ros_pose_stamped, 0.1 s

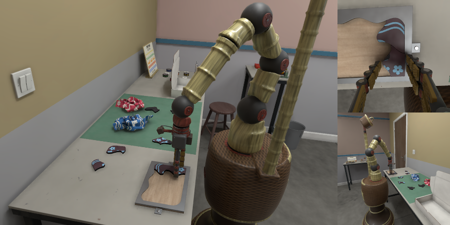R 343 201 31, 0 0 -100, -10 -100 0, 61. Base. Camera 346 977 653, 5 -90 -43, -100 -8 5
pose: {position: {x: 0.3431, y: 0.2013, z: 0.0310}, orientation: {x: -0.999, y: 0.048, z: -0.001, w: 0.000}}
gripper: {position: 0.0607}
base: {forward: 0.0000, left: 0.0000, turn_left: 0.000}

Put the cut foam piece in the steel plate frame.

pose: {position: {x: 0.3435, y: 0.2009, z: 0.0369}, orientation: {x: -0.999, y: 0.048, z: -0.002, w: 0.001}}
